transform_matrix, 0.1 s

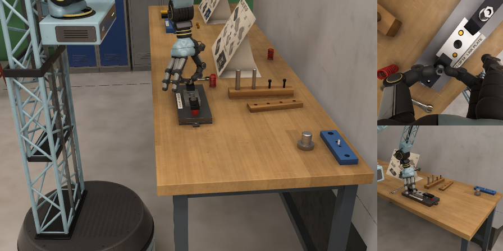R 481 35 73, 12 -20 -97, -74 -67 4, 19, tips 0 -23 157, 30 102 172, 0 20 160, -30 103 173. Base. Camera 517 -1674 775, -2 88 -47, 100 2 -1
matrix: 0.657 -0.744 0.120 0.481 -0.719 -0.666 -0.197 0.035 0.226 0.043 -0.973 0.073; gripper: 0.019; thumb: 0.000 -0.023 0.157; index: 0.030 0.102 0.172; middle: 0.000 0.020 0.160; ring: -0.030 0.103 0.173
base: 0.000 0.000 0.000

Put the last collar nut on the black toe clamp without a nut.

matrix: 0.658 -0.744 0.114 0.481 -0.720 -0.667 -0.191 0.035 0.218 0.044 -0.975 0.073; gripper: 0.021; thumb: 0.000 -0.024 0.157; index: 0.030 0.106 0.170; middle: 0.000 0.021 0.160; ring: -0.030 0.107 0.171
